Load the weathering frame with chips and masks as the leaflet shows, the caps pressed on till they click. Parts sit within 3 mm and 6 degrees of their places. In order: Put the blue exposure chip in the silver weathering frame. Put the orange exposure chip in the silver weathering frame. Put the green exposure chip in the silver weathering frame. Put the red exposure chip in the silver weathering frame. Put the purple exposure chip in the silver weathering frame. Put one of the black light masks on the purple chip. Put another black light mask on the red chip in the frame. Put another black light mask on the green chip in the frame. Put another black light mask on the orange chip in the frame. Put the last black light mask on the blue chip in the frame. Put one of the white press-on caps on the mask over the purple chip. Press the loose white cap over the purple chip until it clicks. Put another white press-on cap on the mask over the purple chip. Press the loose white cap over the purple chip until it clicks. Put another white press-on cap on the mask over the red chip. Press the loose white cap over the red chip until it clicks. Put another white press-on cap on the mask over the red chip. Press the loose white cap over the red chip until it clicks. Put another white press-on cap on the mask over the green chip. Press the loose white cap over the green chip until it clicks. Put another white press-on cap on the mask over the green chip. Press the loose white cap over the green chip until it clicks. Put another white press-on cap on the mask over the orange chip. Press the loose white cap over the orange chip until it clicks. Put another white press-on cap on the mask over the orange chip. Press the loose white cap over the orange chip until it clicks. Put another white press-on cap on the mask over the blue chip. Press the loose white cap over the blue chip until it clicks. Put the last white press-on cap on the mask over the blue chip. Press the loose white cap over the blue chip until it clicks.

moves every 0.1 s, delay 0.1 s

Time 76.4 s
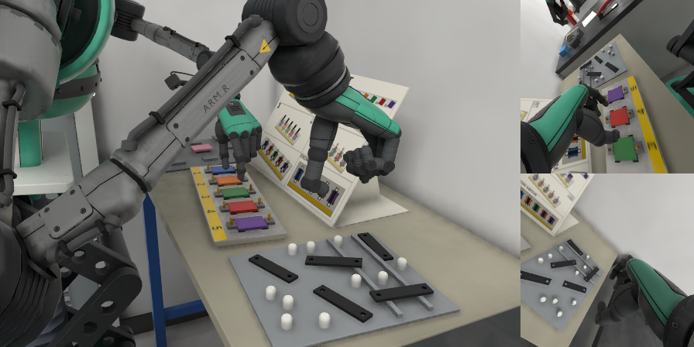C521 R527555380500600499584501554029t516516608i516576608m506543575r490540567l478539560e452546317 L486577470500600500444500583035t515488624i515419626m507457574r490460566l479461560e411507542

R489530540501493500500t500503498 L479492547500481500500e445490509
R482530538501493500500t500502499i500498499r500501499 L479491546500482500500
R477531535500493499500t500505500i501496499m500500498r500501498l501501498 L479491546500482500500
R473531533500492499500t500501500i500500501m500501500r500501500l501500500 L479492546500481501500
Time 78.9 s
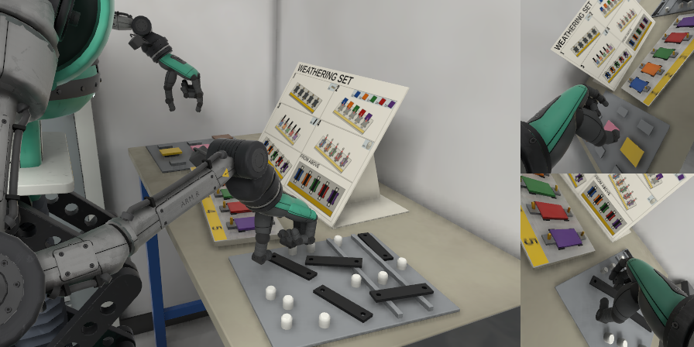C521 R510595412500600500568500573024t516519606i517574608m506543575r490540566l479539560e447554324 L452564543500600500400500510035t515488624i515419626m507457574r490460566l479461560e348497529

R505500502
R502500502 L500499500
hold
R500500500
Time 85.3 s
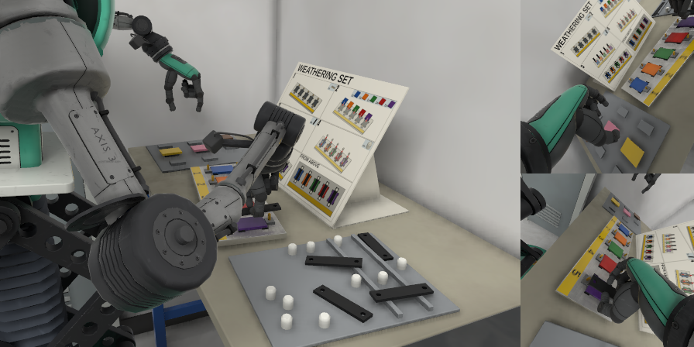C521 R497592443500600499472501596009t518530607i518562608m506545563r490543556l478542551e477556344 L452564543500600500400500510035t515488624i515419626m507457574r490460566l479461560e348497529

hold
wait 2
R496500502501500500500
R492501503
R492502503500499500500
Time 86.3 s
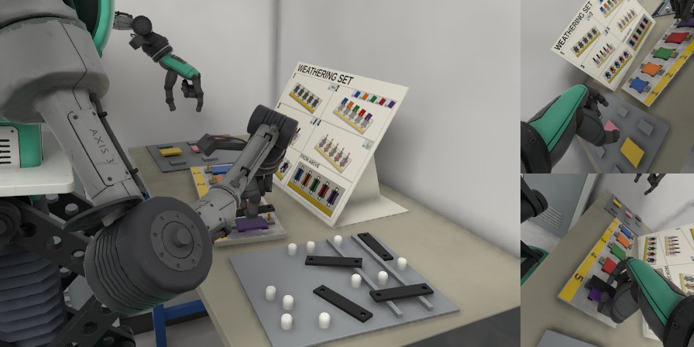C521 R495593444500600500471500596009t518530607i518562608m506545563r490543556l478542551e475557345 L452564544500600500400500510035t515488624i515419626m507457574r490460566l479461560e348497529

R500500500
hold
hold
hold
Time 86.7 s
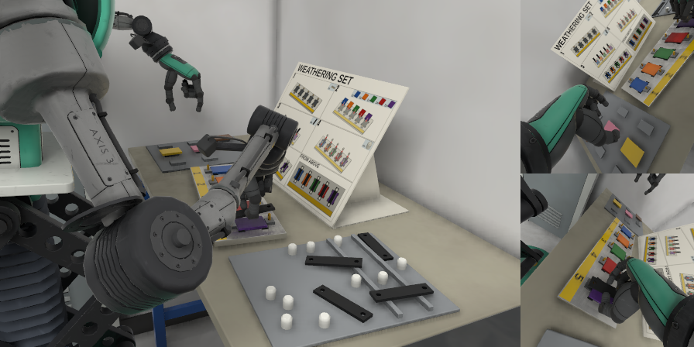C521 R495594444500600500471500596009t517530607i518563608m506545563r490543556l478542551e475557345 L452564544500600500400500510035t515488624i515419626m507457574r490460566l479461560e348497529

R500500500
R500502500
R500504500
R500505500
R500506500
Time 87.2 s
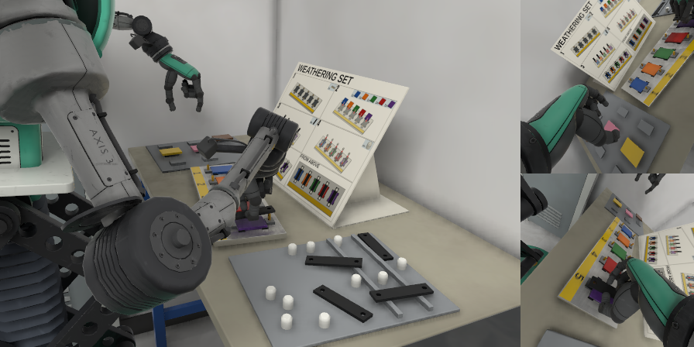C521 R495595444500600500471500596009t517530607i518563608m506545563r490543556l478542551e475557345 L452564544500600500400500510035t515488624i515419626m507457574r490460566l479461560e348497529

R500506500
R500498500
hold
hold
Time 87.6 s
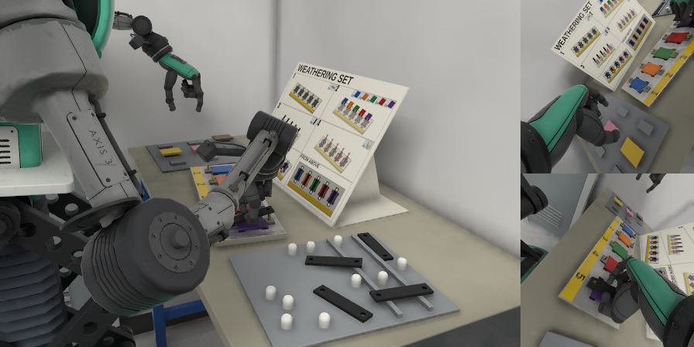C521 R494595444500600500471500596009t517530607i518563608m506545563r490543556l478542551e475557345 L452564544500600500400500510035t515488624i515419626m507457574r490460566l479461560e348497529

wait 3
Rt501505498
R500501500
R500503500
R499505500
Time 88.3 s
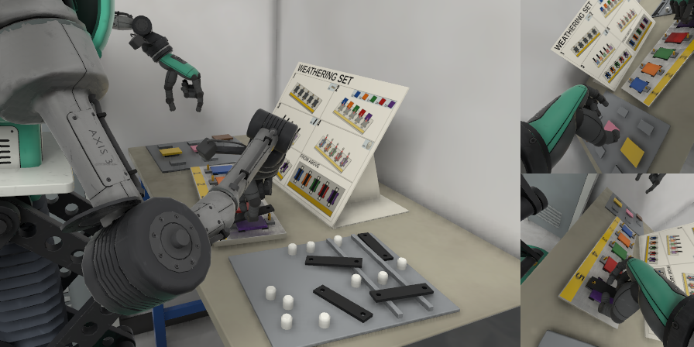C521 R495595444500600500471500596009t517530607i518562608m506545563r490543556l478542551e475557345 L452564544500600500400500510035t515488624i515419626m507457574r490460566l479461560e348497529

R499505500
R499506499
R500500500
hold
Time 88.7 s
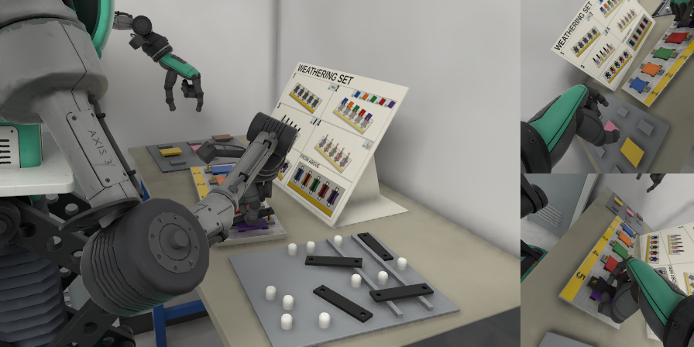C521 R494596444500600500471500596009t518530607i518563608m506545563r490543556l478542551e475557345 L452564543500600500400500510035t515488624i515419626m507457574r490460566l479461560e349497529

hold
hold
hold
hold
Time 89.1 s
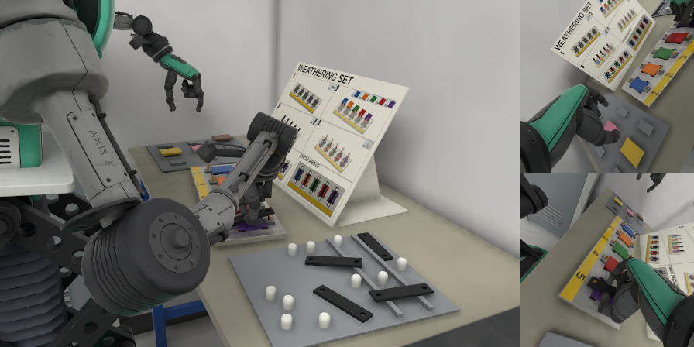C521 R494596444500600500471500596009t518530607i518562608m506545563r490543556l478542551e475557345 L452564543500600500400500510035t515488624i515419626m507457574r490460566l479461560e349497529

R500499499
R500499498
hold
R500500498
hold
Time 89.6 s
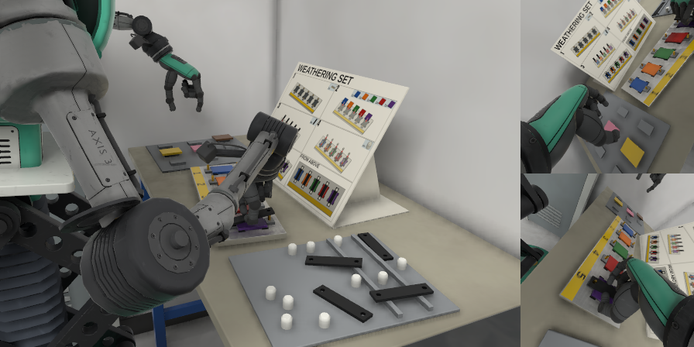C521 R495596444500600500471500596009t518530607i518562608m506545563r490543556l478542551e475557344 L452564544500600500400500510035t515488624i515419626m507457574r490460566l479461560e348497529

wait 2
R500500500
R500502500
R500504500
R500506500
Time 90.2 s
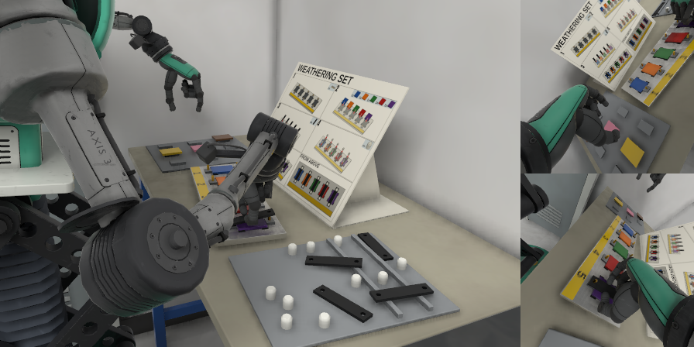C521 R495596444500600500471500596009t518530607i518562608m506545563r490543556l478542551e475557344 L452564543500600500400500510035t515488624i515419626m507457574r490460566l479461560e349497529

R500499500
hold
R500499500
hold
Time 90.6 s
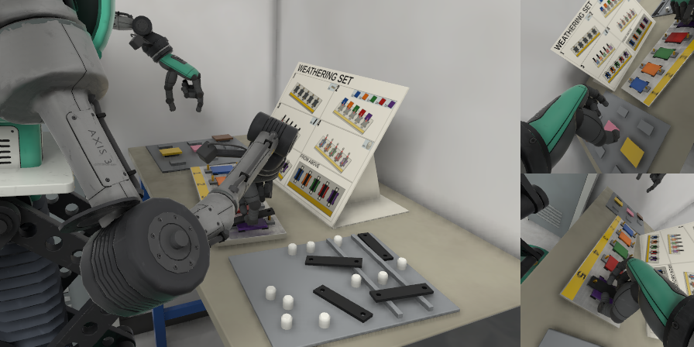C521 R495596444500600500471500596009t518530607i518562608m506545563r490543556l478542551e475557344 L452564544500600500400500510035t515488624i515419626m507457574r490460566l479461560e349497529

hold
hold
hold
R499500501
Rt499506497i501494498
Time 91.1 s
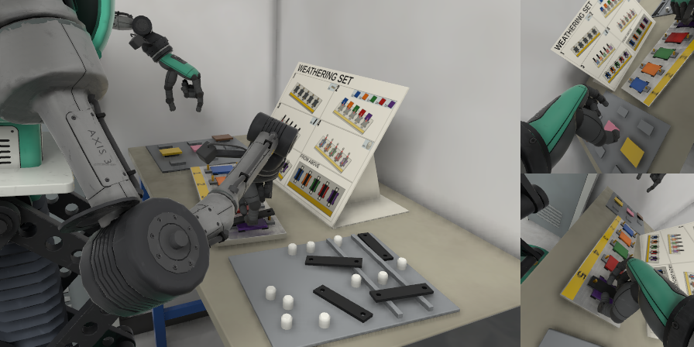C521 R495596444500600500471500596009t518530607i518562608m506545563r490543556l478542551e475557344 L452564544500600500400500510035t515488624i515419626m507457574r490460566l479461560e348497529

hold
hold
R500500500
R500502500
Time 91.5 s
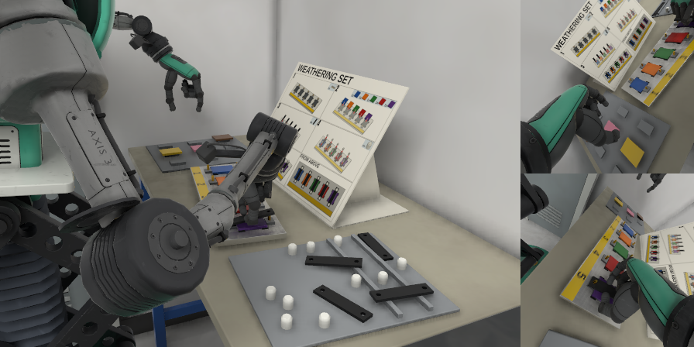C521 R494596444500600500471500596009t517530607i518562608m506545563r490543556l478542551e475557344 L452564544500600500400500510035t515488624i515419626m507457574r490460566l479461560e348497529

R500504500
R500505500
R500505500
R500505500
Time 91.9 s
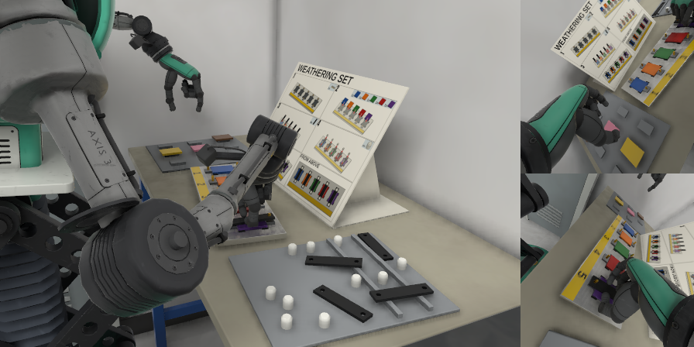C521 R494598444500600500471500596009t517530607i518562608m506545563r490543556l478542551e474557344 L452564544500600500400500510035t515488624i515419626m507457574r490460566l479461560e349497529

R500500500
hold
hold
hold
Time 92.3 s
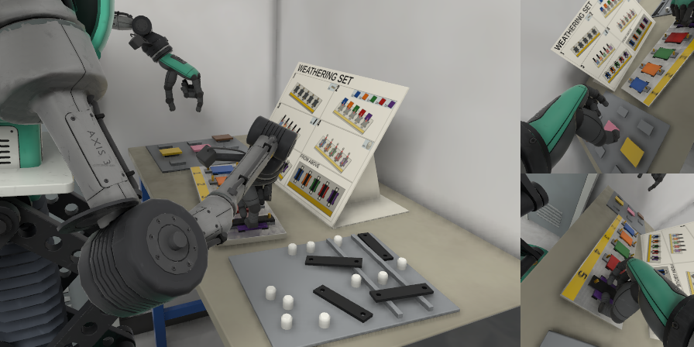C521 R494598444500600500471500596009t517530607i518562608m506545563r490543556l478542551e474557344 L452564543500600500400500510035t515488624i515419626m507457574r490460566l479461560e348497529

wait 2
Rt500505497i501495498
Rt500502499i500498499
Rt500499500i500501500
hold
Rt500498500i500502500
R500499500t500497500i500503500
R500499500t499495500i499506500m500500501r500499501l500500501
Rt499491500i499510500m500499505r500498504l501498503
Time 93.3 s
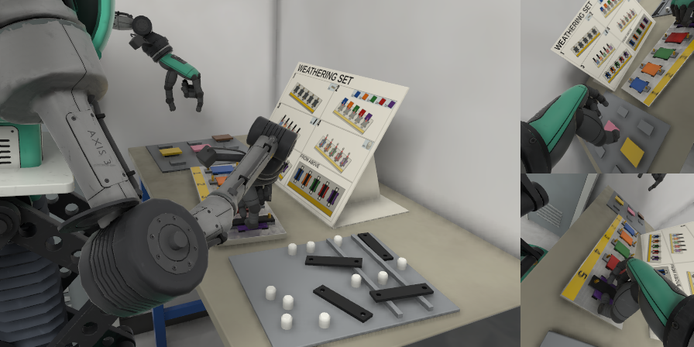C521 R494598444500600500471500596013t517527607i518565608m506545563r490543556l478542551e474557344 L452564544500600500400500510035t515488624i515419626m507457574r490460566l479461560e348497529

Rm500498507r500499503l501497504
Rm500498508r500498506l501498506
Rm500500506r500499504
Rr500500504
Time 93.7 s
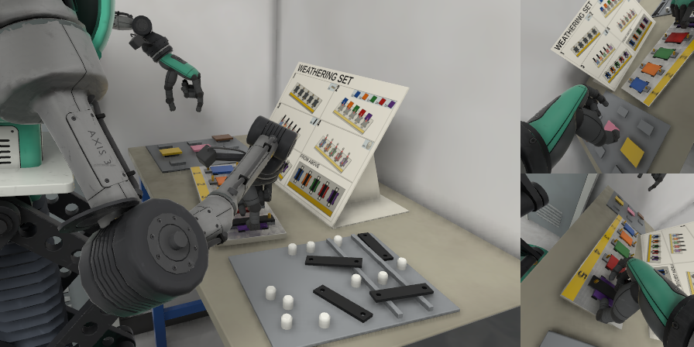C521 R494598444500600500471500596025t516519607i517574608m506543570r490541560l479539556e474557344 L452564544500600500400500510035t515488624i515419626m507457574r490460566l479461560e348497529

Rt500500499m500500502r500500502l500500502
Rr500500502
Rr500500502
R500499500r500500502
R500498500
R501489499501502500500
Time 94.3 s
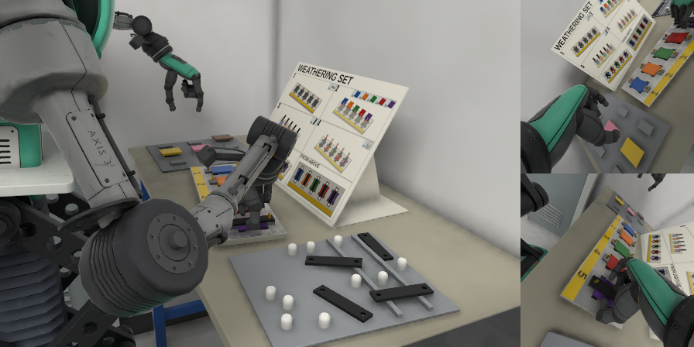C521 R494598444500600500471500596025t516519606i517574608m506543574r490541566l479539559e474557344 L452564544500600500400500510035t515488624i515419626m507457574r490460566l479461560e348497529

R503479497500504500500
R512475488500508500500
R524477478500512500500
R533486469500515501500
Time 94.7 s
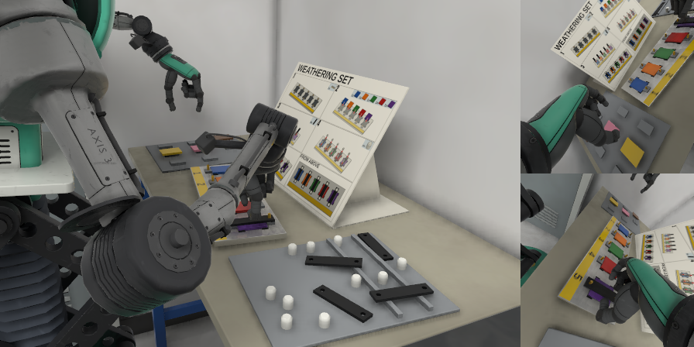C521 R498590441500600500479500598025t516519606i517574608m506543574r490541566l479539559e475554340 L452564544500600500400500510035t515488624i515419626m507457574r490460566l479461560e349497529

R537493466500516501500
R539499464500516500500
R540500464500516500500
R539501464500516500500
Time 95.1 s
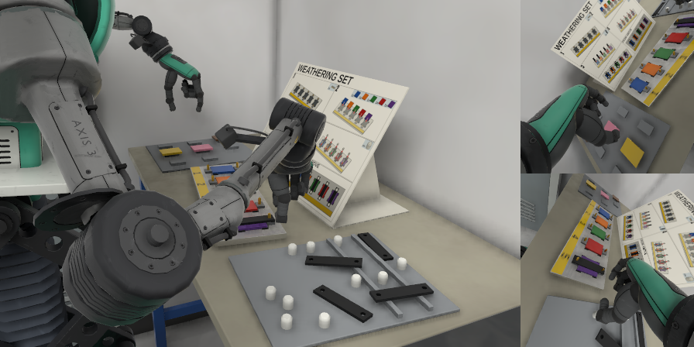C521 R513587428500600501501499600025t516519606i517574608m506543574r490541566l479539559e474549330 L452564543500600500400500510035t515488624i515419626m507457574r490460566l479461560e348497529

R538502465500516500500
R531509471499514500500
R524517479499511499500
R513520488e493505501
